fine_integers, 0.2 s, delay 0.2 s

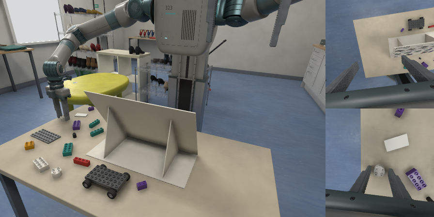R 414 -531 762, -1 0 -100, 9 100 0, 50. L 551 284 1216, 0 0 -100, 0 -100 0, 128. Base. Camera 1050 301 1249, -84 -34 -42, -39 92 3
41431,-53104,76200,-1423,-31327,11,5050,55090,28443,121572,-31403,-5,30,12800,0,0,0

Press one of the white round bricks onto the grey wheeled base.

41476,-53047,75721,-1490,-31366,-9,5050,55073,28456,121580,-31410,-5,12,12800,3,5,0
